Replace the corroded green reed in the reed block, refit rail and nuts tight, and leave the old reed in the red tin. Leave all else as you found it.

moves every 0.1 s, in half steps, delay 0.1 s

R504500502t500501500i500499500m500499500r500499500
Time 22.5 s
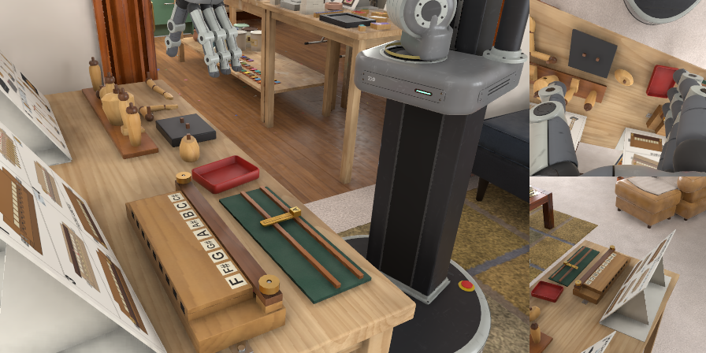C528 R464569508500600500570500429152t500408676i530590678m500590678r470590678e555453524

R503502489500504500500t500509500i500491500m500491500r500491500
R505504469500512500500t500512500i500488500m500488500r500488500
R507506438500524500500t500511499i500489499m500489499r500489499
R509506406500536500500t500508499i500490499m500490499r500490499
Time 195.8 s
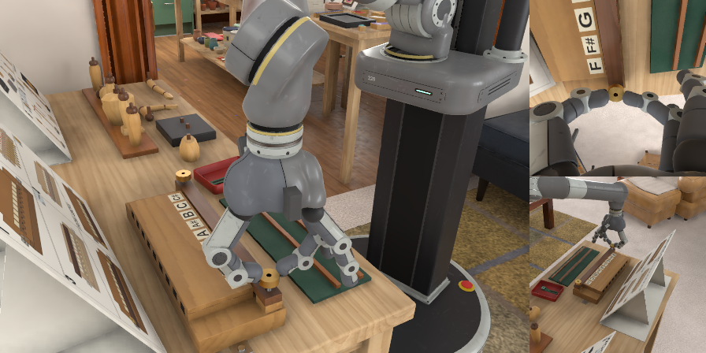C528 R502602371500600500595500533018t500476658i530594676m500517661r470595676e514512471

R502502503
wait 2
R504504502
R504508502
hold
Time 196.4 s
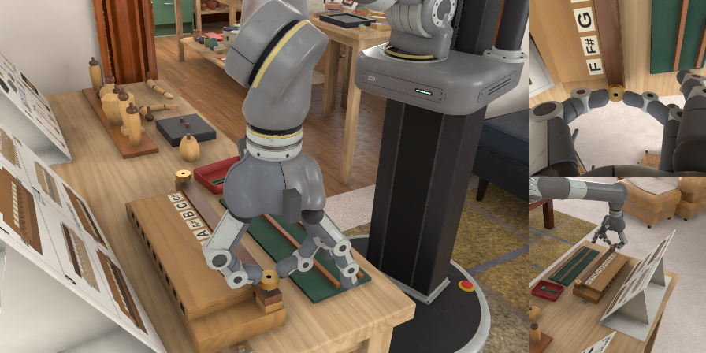C528 R502602371500600500595500532018t500476658i530594676m500517661r470595676e514512471

hold
R502500503t500505498m500491496
R502498503t500502499m500497498
R502496503t500499500m500501500
R502492503t500498500m500502500
R502484503t500496500m500504500
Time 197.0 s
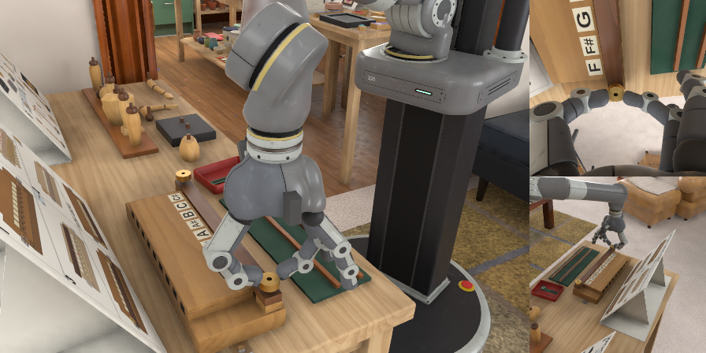C528 R502603371500600500595500532018t500476658i530594676m500517661r470595676e514512471

R502476503500498500500t500493500i500507497m500509500r500507497
R502470503500482500500t500493500i500517491m500511500r500516492
R501464502500466500500t500496500i500520488r500517491
R501460502500456500500i500519487r500516489e514522473
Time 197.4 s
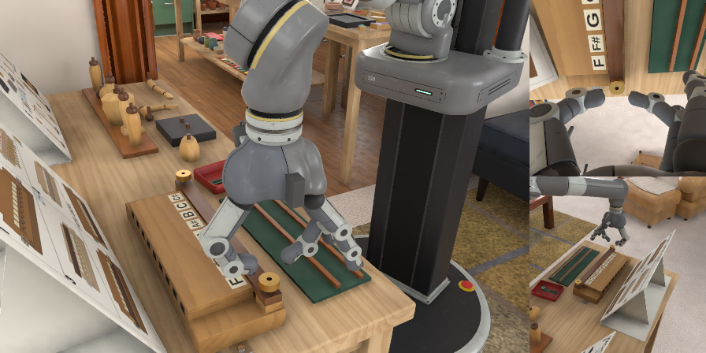C528 R501597371500600500591500542034t500469658i530606671m500527661r470606671e515509472

R501460502500454500500i500514489r500513490
R499468503500464500500i500509493m500500499r500511491
R502478503500476500500i500505496
R504490502500488500500i500503498r500504497
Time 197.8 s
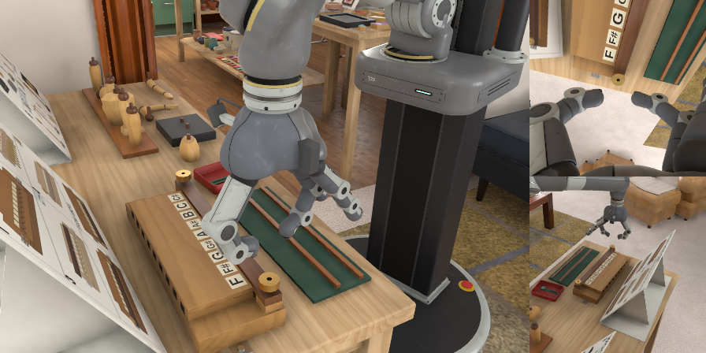C528 R501589370500600500574500567038t500468658i530623658m500529660r470622659e516506472

R502498503r500502498
hold
hold
Rr500504496
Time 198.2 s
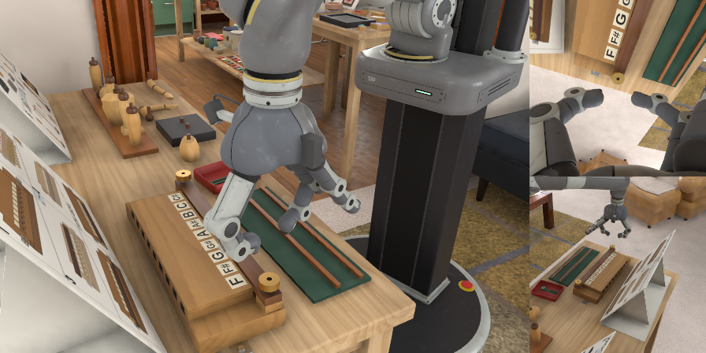C528 R501588370500600500572500569037t500468658i530625657m500529660r470621660e516506472

Rt500493507i500495504m500508507r500501499
Rt500477517i500485511m500526517r500493505
Rt500457519i500476516m500547518r500480513
Rt500449511i500473516m500550510r500475514
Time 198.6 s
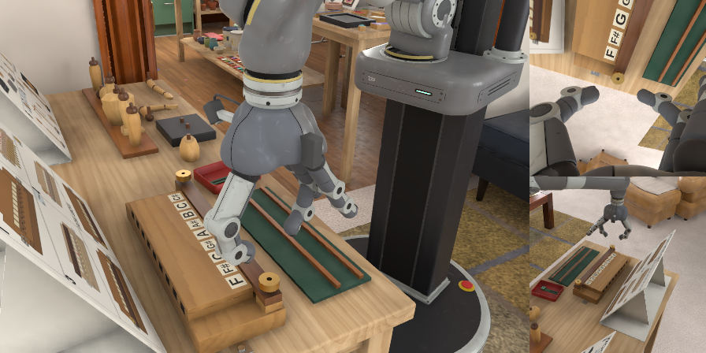C528 R501588370500600500572500569069t500455670i530615665m500547673r470613667e516506472

Rt500466503i500480510r500483508
Rt500478497i500489505m500515498
hold
Rr500501498
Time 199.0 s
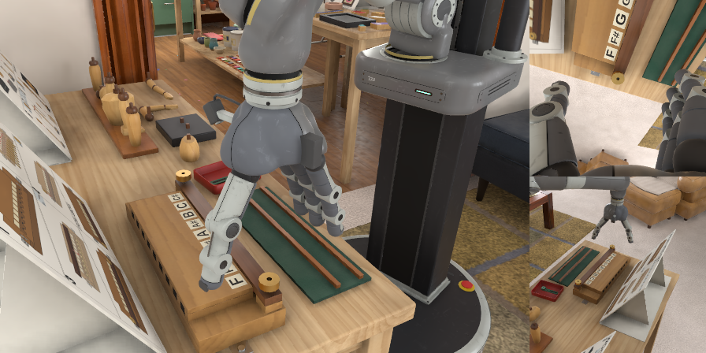C528 R501588370500600500572500569152t500410677i530592677m500589679r470590679e516506472

R504504502t500502499i500495500m500496499r500496499
R504516502t500512500i500487501m500488500r500488500
R502528503i500488500m500488500r500488500
R502534503t500510499i500489500m500488500r500489500
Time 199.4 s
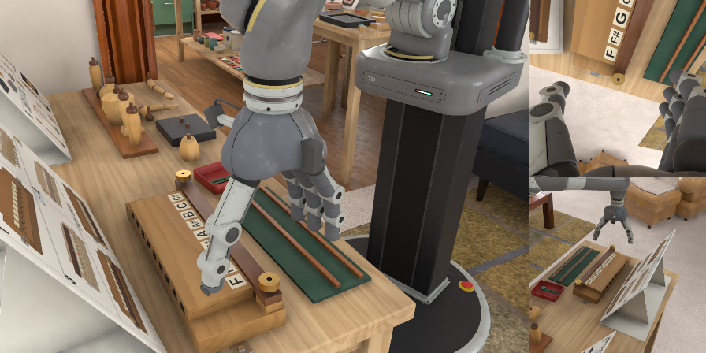C528 R501590370500600500572500569142t500415677i530582679m500581678r470582679e516506472

R502532503t500507499i500489499m500489499r500489499
R505520504t500507500i500489500m500489500r500489500
Rt500506500i500489500m500488500r500489500
R502500503t500507500i500488500m500487500r500488500
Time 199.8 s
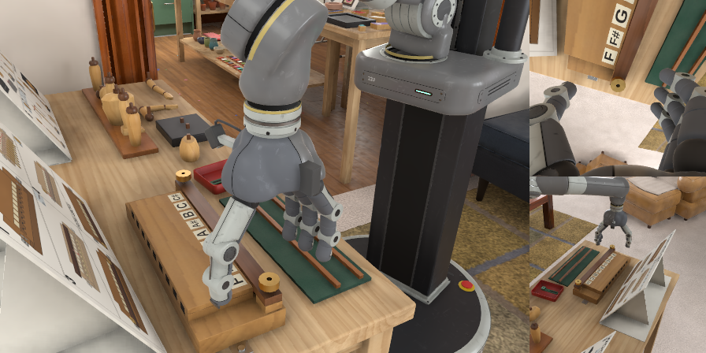C528 R501596370500600500572500569121t500424676i530569678m500568678r470569678e515509471

Rt500508499i500488500m500488500r500488500
R502502503t500509499i500488500m500488500r500488500
Rt500510499i500488500m500488500r500488500
R504502502t500510500i500488500m500488500r500488500
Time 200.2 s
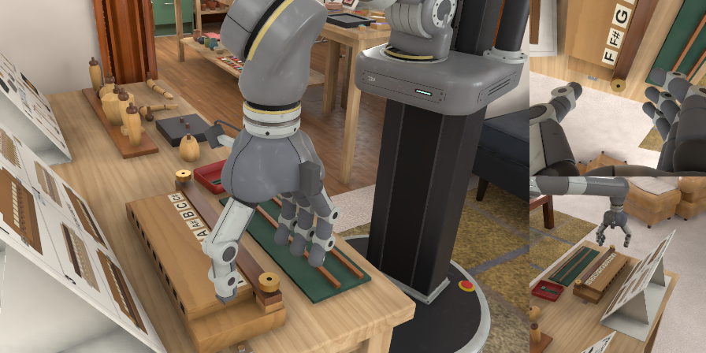C528 R501596370500600500572500569094t500434676i530553678m500552678r470553678e515509471

R504502502t500511500i500488500m500488500r500488500
Rt500511500i500488500m500488500r500488500
R502502503t500511500i500488500m500488500r500488500
Rt500512500i500488500m500488500r500488500
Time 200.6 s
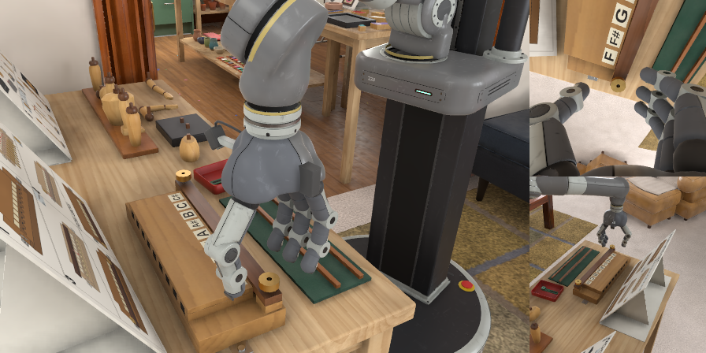C528 R501596370500600500572500569068t500446676i530539678m500537678r470539678e515509471

Rt500512500i500489500m500495500r500489500
Rt500512500i500495500m500495500r500495500
R503502505t500512500i500496500m500497500r500496500
Rt500512500m500497500
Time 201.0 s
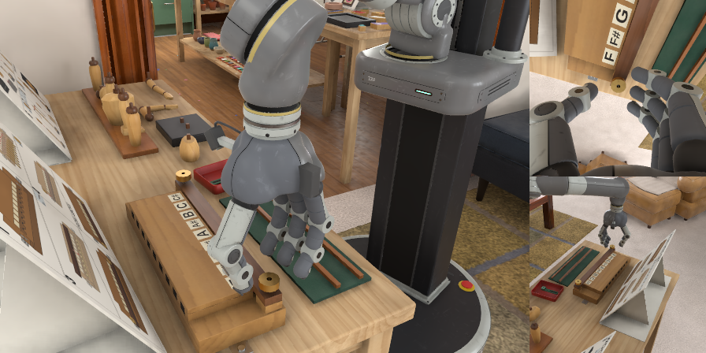C528 R501596370500600500572500569046t500459676i530528678m500528678r470528678e515509471

R504502502t500504500i500499500m500499500r500499500
Rt500508498i500494499m500494499r500495499
Rt500503500i500499500m500499500r500500499
Rt500504500r500501500
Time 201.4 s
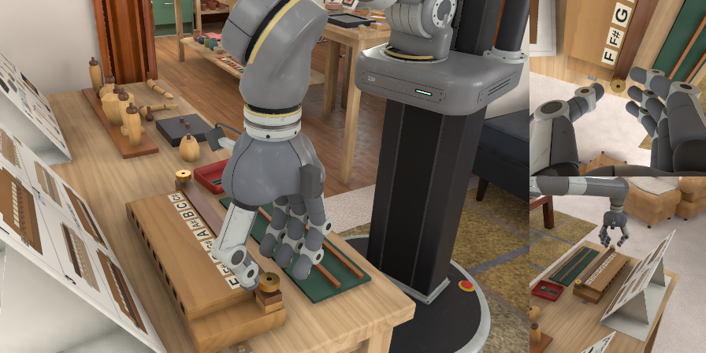C528 R501596370500600500572500569033t500468675i530524678m500524678r470524678e515509471

Rt500503500i500499500m500499500r500499500
Rt500515495i500493498m500493498r500492498
Rt500503500i500499500m500499500r500499500
R502502503t500498502i500504501m500503501r500503501
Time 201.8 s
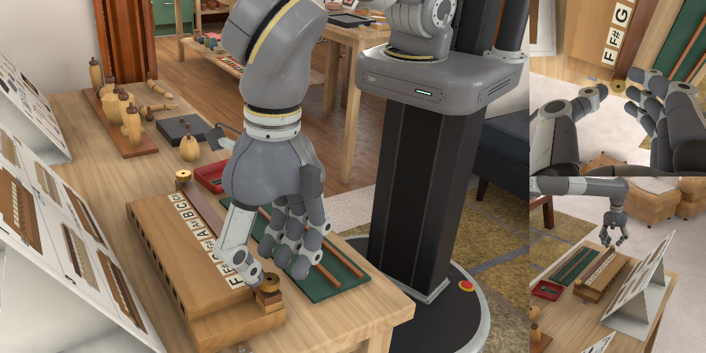C528 R501596370500600500572500569026t500473675i530523678m500523677r470523677e515509471

R502510503t500494502m500505501
R502520503t500497501
R503524505i500501500
R503522505
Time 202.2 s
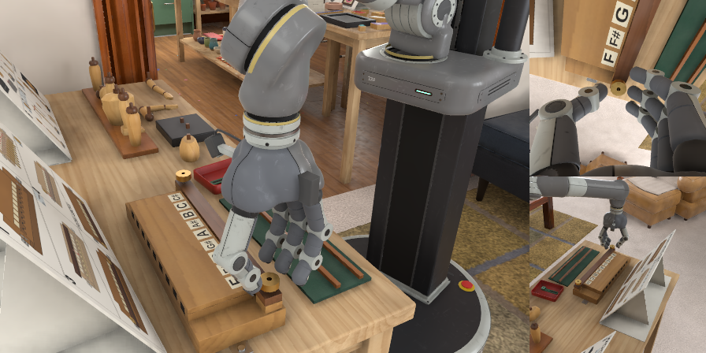C528 R501599370500600500572500569030t500472676i530526678m500526678r470525678e515510471

R502512503
hold
hold
hold
R504500502500502500500t500504500i500495500m500495500r500495500
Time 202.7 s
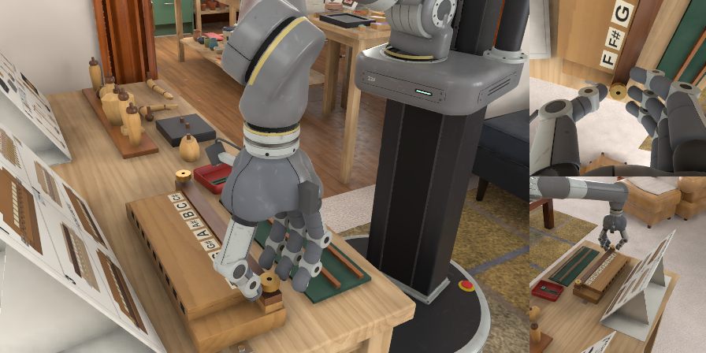C528 R501601370500600500572500569030t500472676i530526678m500526678r470525678e514512471

R504500502500504500500
R502502503498504501500t500504500i500495500m500495500r500495500
R502502503498504501500t500501500i500499500m500499500r500499500
R502500503500508500500t500504499i500498499m500497499r500498499e507538473
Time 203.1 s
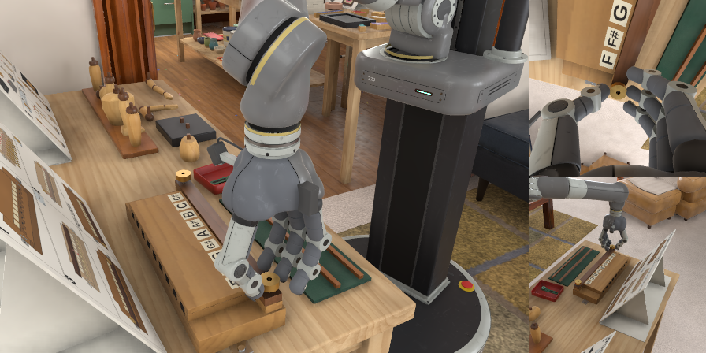C528 R501601370500600500574500568024t500475676i530521678m500523678r470521678e514511471

R502500503500516500500t500509497i500496498m500494498r500496498
R502502503500538500500t500512496i500495498m500493498r500495498
R504500502500560500500t500510496
R505500504500578500500t500511496i500496499m500490497r500496499
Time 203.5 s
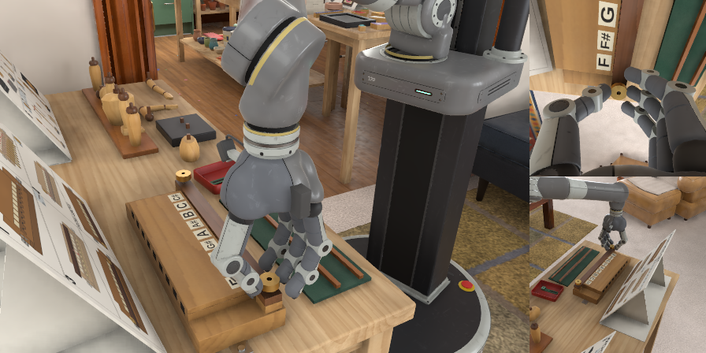C528 R501601370500600500587500549022t500478675i530517676m500523678r470517676e514512471

R505500504498590501500e507532473
R505500504498594501500
R505500504499594498500i500498500
R504500502499596498500m500489497r500499500
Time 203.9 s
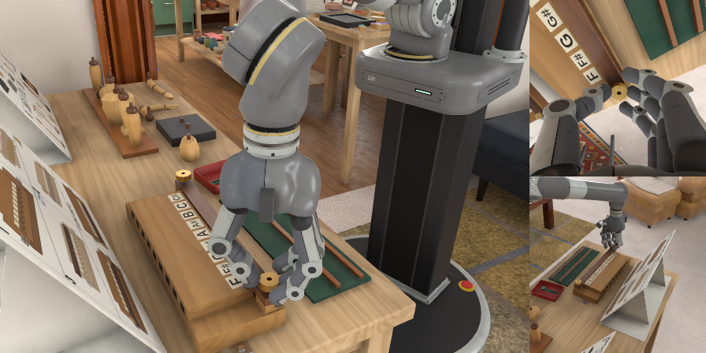C528 R500601371500600500599500483021t500479675i530514676m500523678r470514676e514512471

R504500502500596500500e512532469
R504500502500594500500r500499500
R504500502500596500500e510532470
R504500502498596501500
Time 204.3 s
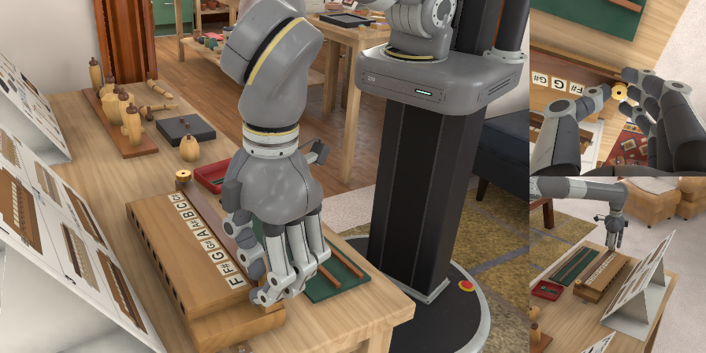C528 R501602371500600500562500421021t500479675i530513676m500523678r470513676e514511471

R504500502498596501500
R503498501500596500500e512532469
R503500501500594500500
R503500501500594500500
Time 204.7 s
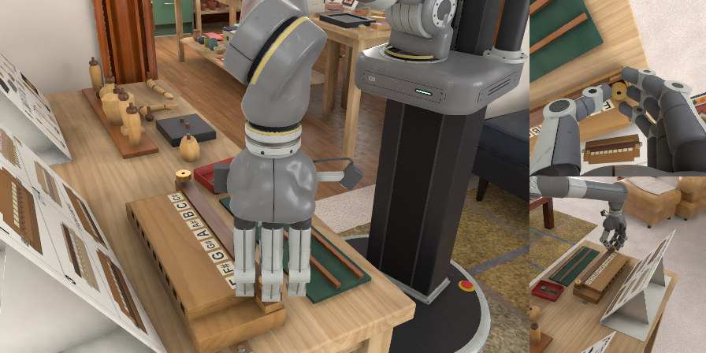C528 R501602371500600500492500400021t500479675i530513676m500523678r470513676e515510471

R503500501500596500500e511534468
R501500502500596500500
R499500503498596501500
R501500502498596501500
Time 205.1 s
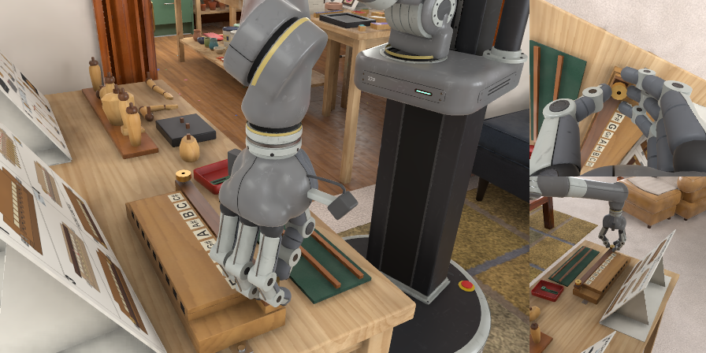C528 R501602371500600500427500431021t500479675i530513676m500523678r470513676e515510471

R501500502500596500500t500509497e510534470
R499500503500594500500
R499500503500594500500
R500500504500596500500i500501500e528510465
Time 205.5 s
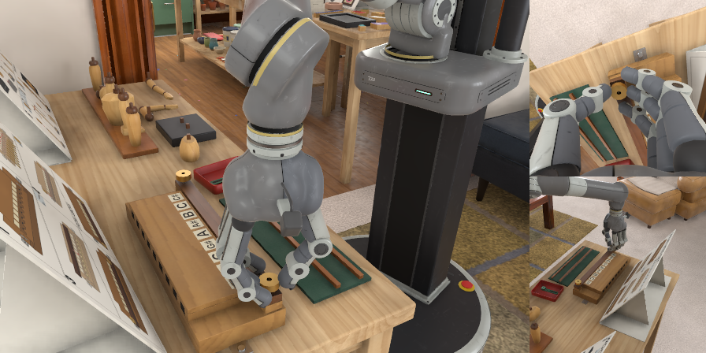C528 R501602370500600500400500497021t500478675i530513676m500523679r470513676e516509470

R500500504500600500500e546492456
R500500504498602501500t500508497m500490497r500501500e558484449
R500498504498602501500t500509497
R500498504500600500500
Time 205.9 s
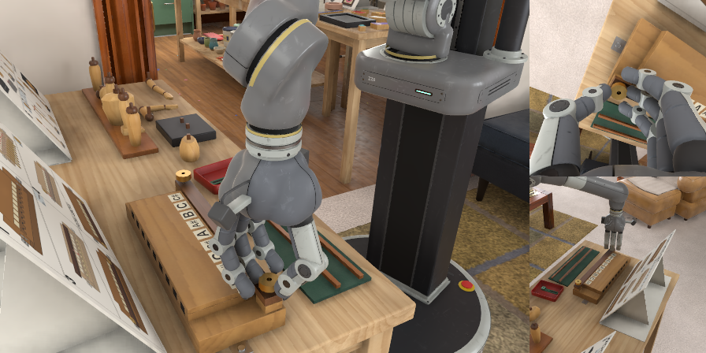C528 R501602370500600500427500568021t500478675i530514676m500523679r470513676e525501466

R500500504500600500500t500510497i500499500m500489497r500499500
R501498506498600501500
R501500506498600501500
R501500506500600500500t500509497r500500501
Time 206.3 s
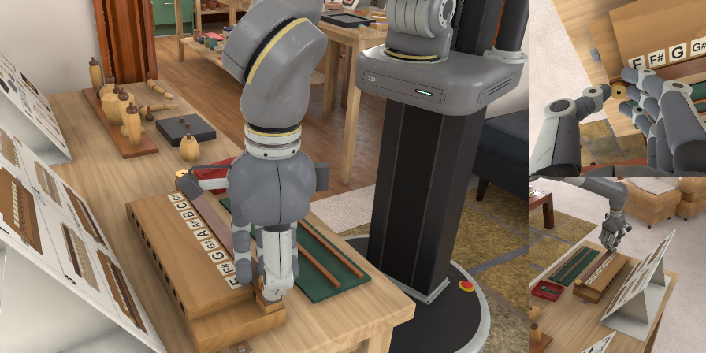C528 R501601370500600500495500600021t500478675i530513676m500523679r470513676e529497464

R503500505500574500500t500508498i500501501m500491498r500501501e502540468
R503500505500532500500t500506498i500502501m500492498r500502501
Rt500504499i500503501m500492498r500503501
Rt500503499m500493498
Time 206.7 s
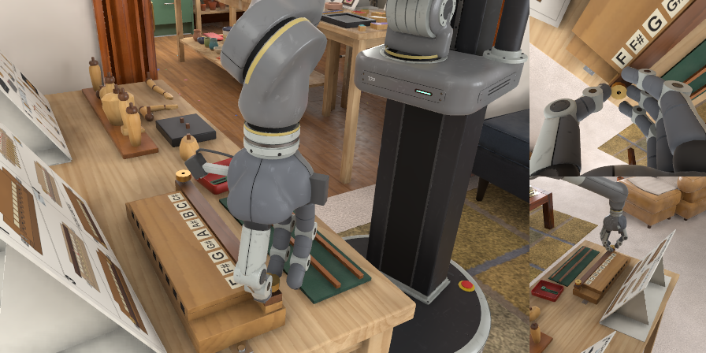C528 R501601370500600500538500593022t500478676i530514677m500523679r470514677e531496463

Rt500502499i500503500m500494498r500503500
R503500505500498500500t500501500i500501500m500497499r500501500
R503500505500496500500t500501500i500499500m500501500r500499500
R502500503500474500500t500499500i500499500m500502500r500499500
R504502502500442500500t500498500i500502500m500503500r500502500
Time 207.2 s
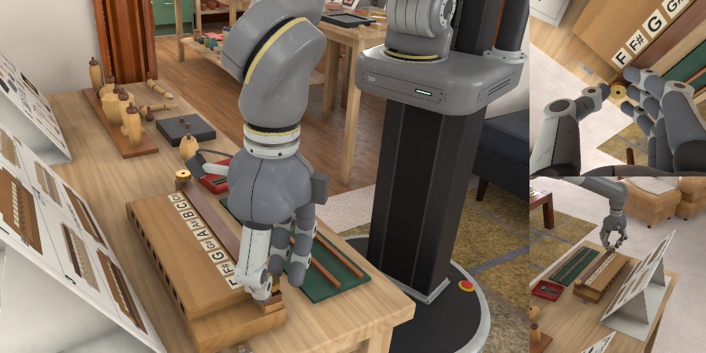C528 R501601370500600500537500593023t500476676i530517677m500523679r470516677e531496463

R505502504500420500500t500497500i500504500m500504500r500504500
R504500502498406501500t500495499i500508500r500508500e480550482
R502500503498402501500i500507501m500501500r500508501
R503500505500402500500t500498500i500506501m500499499
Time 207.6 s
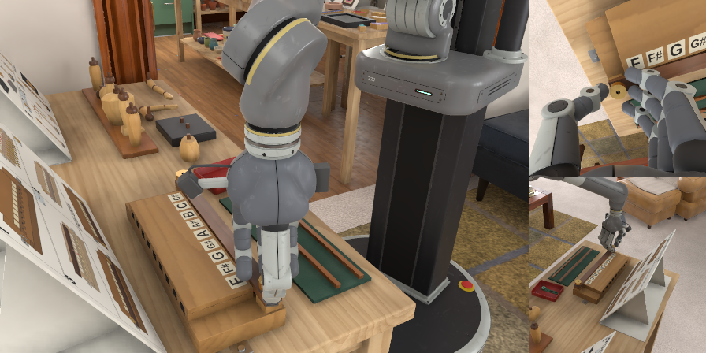C528 R501601370500600500479500598030t500473676i530520677m500527679r470520677e529497464

R505500504500400500500e480554482
R504500502500402500500
R500502504500406500500r500501500e481554481
R504500502500406500500
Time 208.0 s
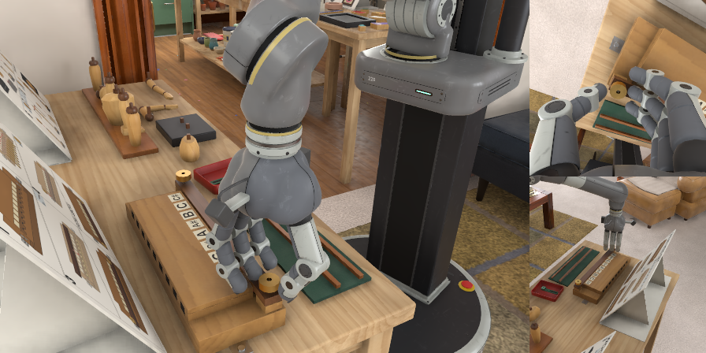C528 R501602370500600500417500556031t500471676i530525678m500526678r470525678e526500466

R503500505500404500500
R503500505500404500500
R504500502500406500500e492550479
R502500503498406501500
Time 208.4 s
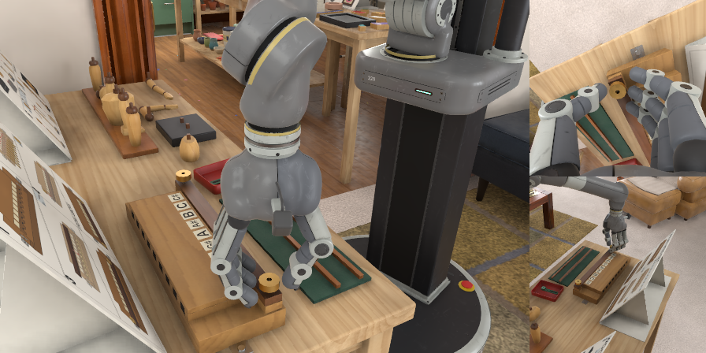C528 R501601371500600500401500486031t500471676i530525678m500526678r470526678e523501467

R500502504500404500500
R502500503500404500500
R504500502500406500500e493548476
R502500503500406500500
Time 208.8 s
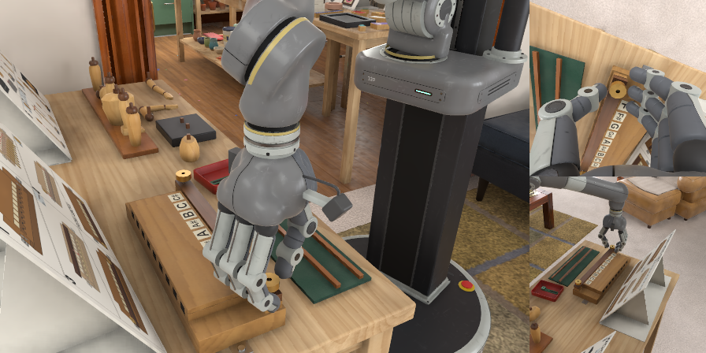C528 R501601370500600500436500423031t500471676i530525678m500526678r470526678e522503468

R500502504500406500500
R502500503500404500500
R504500502500404500500e496548474
R502500503498406501500
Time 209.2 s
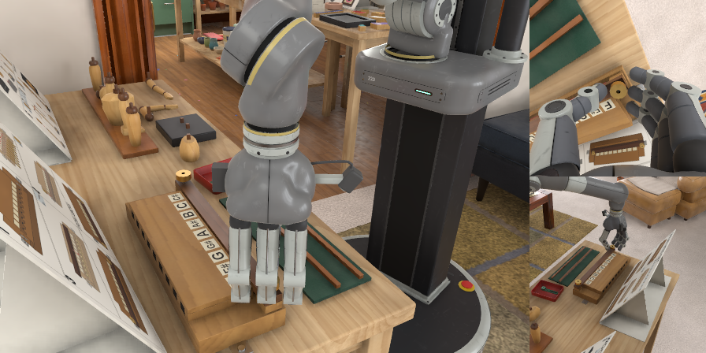C528 R501602371500600500504500400031t500471676i530525678m500526678r470526678e520504469

R502502503500406500500
R504500502501404502500
R504500502500404500500e501544474
R502500503500406500500
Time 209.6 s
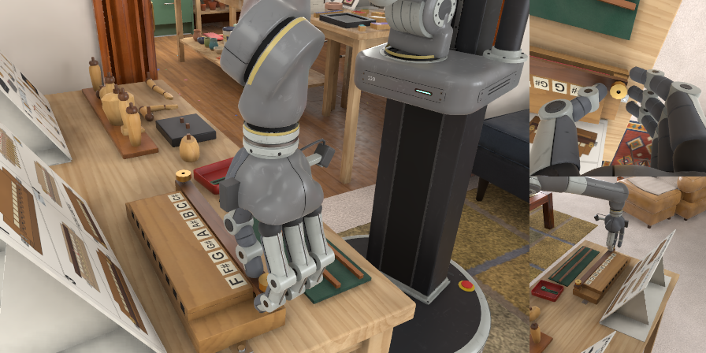C528 R501602370500600500571500429031t500471676i530525678m500526678r470526678e519506469

R499500503498406501500
R504500502498406501500e499542475
R504500502500406500500
R502502503500404500500
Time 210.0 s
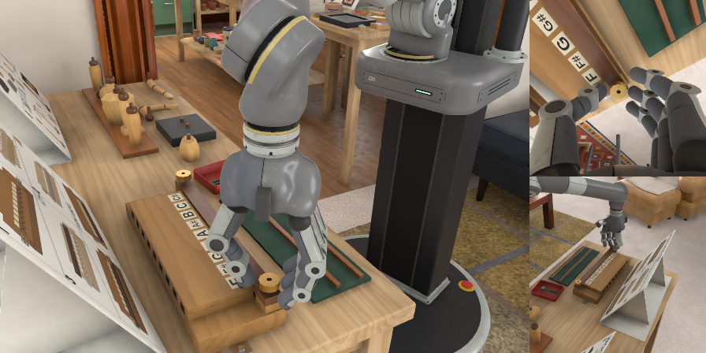C528 R501601370500600499600500494031t500471676i530525678m500526678r470526678e517507470

R504500502500404500500
R504500502501408502500e506542471
R504500502499442503500
R502502503498480501500
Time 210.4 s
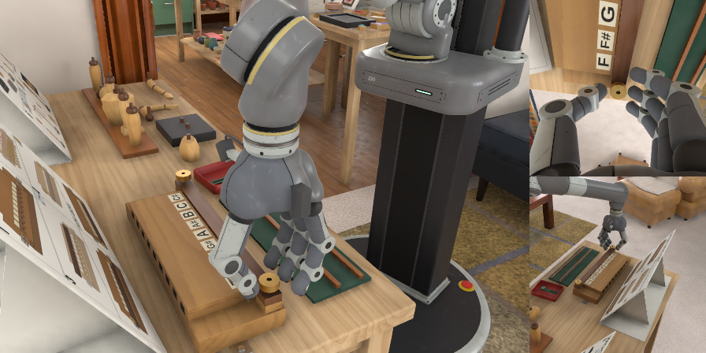C528 R501601370500600500583500556031t500471676i530525678m500526678r470526678e517509470

hold
hold
R504500502500504500500t500504500i500497500m500497500r500497500
R504498502t500506500i500496500m500495500r500495500
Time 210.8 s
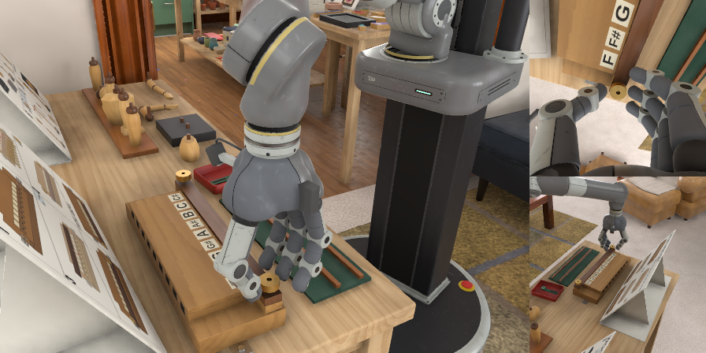C528 R501602370500600500572500570031t500471676i530525678m500526678r470526678e516509470

R504498502500504500500i500496500m500495500
R502500503500506500500t500501500i500500501m500499500r500499500
R502500503500510500500t500504498i500499499m500498499r500499499
R502500503500516500500t500509496i500497498m500496498r500497498
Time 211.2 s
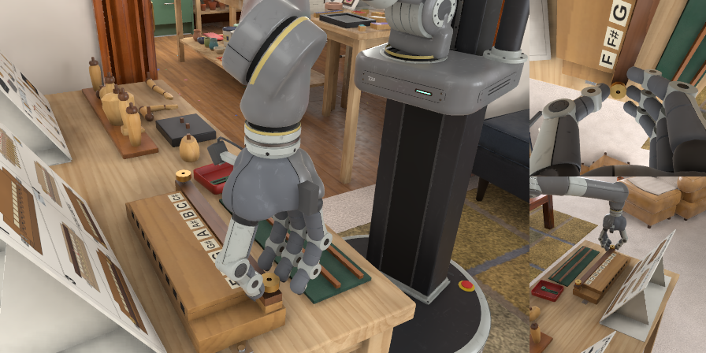C528 R501601370500600500574500567024t500476676i530522678m500523678r470521678e516509470

R504500502500536500500t500512495i500494498m500493498r500495498
R504500502500560500500m500493498
R505500504500580500500m500492498r500497500e525514464
R505500504500594500500t500510497i500498500m500491498r500498500e546494456
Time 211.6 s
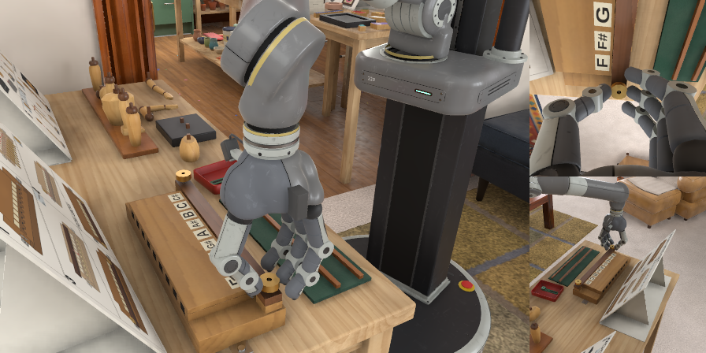C528 R501601370500600500590500544021t500479675i530517676m500523678r470518676e517508469

R505500504498602501500e555488448
R507498503498606501500r500499500e560492445
R507498503500604500500t500510497i500499500m500490497r500498500e563502441
R505498501500602500500m500489497e550516447
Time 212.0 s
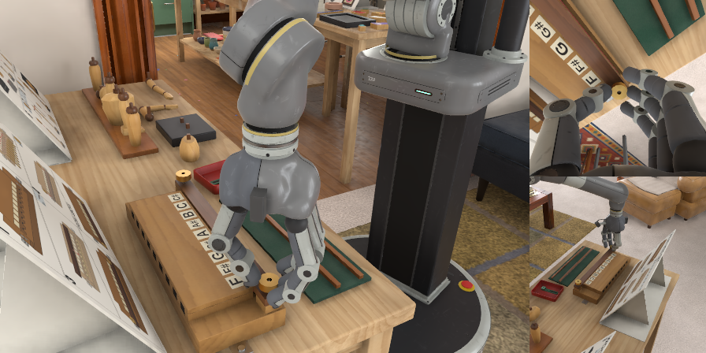C528 R500602371500600500595500468021t500479675i530516676m500524678r470516676e528498465

R505498501498600501500i500499500
R505500501498600501500t500511496i500499500
R505500501500600500500t500512496r500499500
R504500500500600500500t500511496
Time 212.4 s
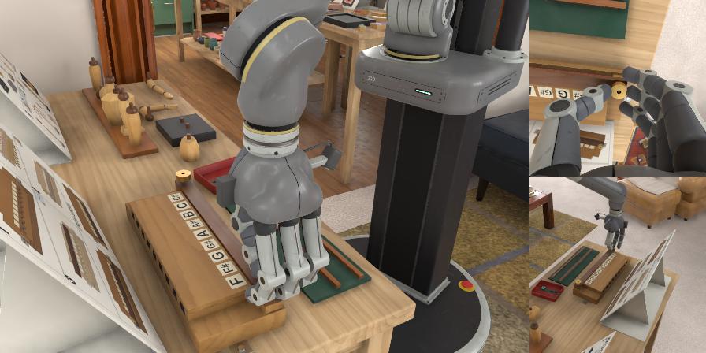C528 R501601371500600500545500410021t500479675i530515676m500523678r470514676e538493460

R504500500500600500500
R503500501500602500500t500510497r500501500
R503500501501602502500t500509497i500501500m500491497
R503500501501600502500
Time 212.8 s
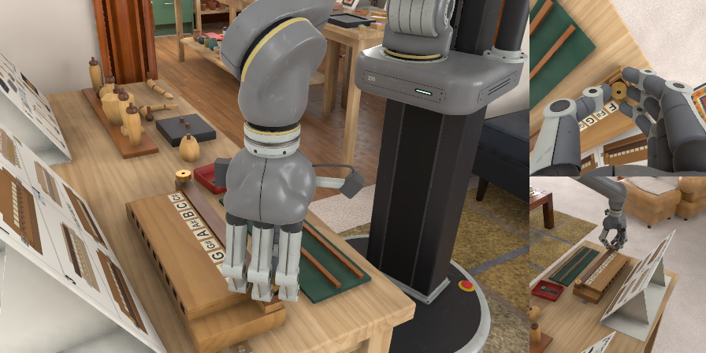C528 R501601371501600500468500405021t500478675i530514676m500523678r470514676e542492458

R503500501500600500500t500508497r500501500
R503500501498604501500
R501500502498606501500t500509497
R501500502500606500500t500511496i500499500m500490497r500499500
